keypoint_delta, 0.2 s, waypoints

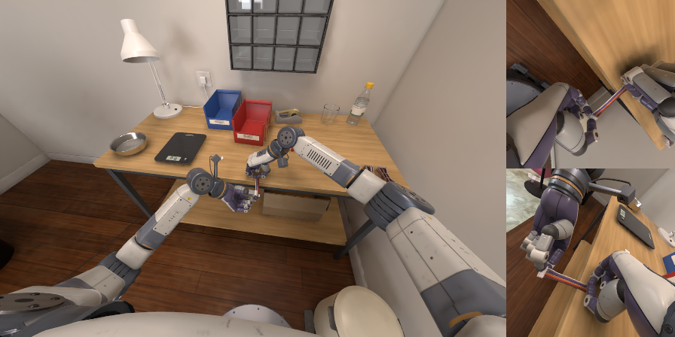R 13 510 447, -2 100 -4, -98 -1 17, 0, tips 17 41 106, 19 50 107, 6 45 63, -10 43 56, -22 42 51. L 21 512 354, 99 13 -6, 12 -97 -21, 0, tips 18 -36 106, 19 -57 109, 6 -43 74, -10 -41 66, -22 -39 59. Head 8 46. Camera 1247, 0 71 70, 100 0 0

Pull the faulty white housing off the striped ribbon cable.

R500508501505500497496500499t504521484i505480484m500499501r500500500l500500500 L500501501500495499499504501t500504500i501505499m500499500r500501501l500500499
